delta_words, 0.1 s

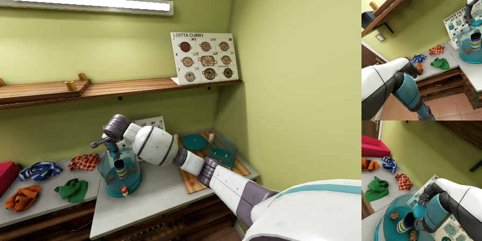R -356 510 520, -5 100 5, -68 -7 73, 41, tips 21 22 153, 34 83 154, 9 84 155. L -588 475 132, 0 100 0, 55 0 -84, 119, tips 21 13 152, 30 -130 154, 6 -130 154. Base. Head -33 31. Camera 761, 0 52 86, 100 0 0

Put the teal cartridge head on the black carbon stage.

R left 1 down 16 away 1 close 15t500513498i499496499m500492497 L right 0 B500500500
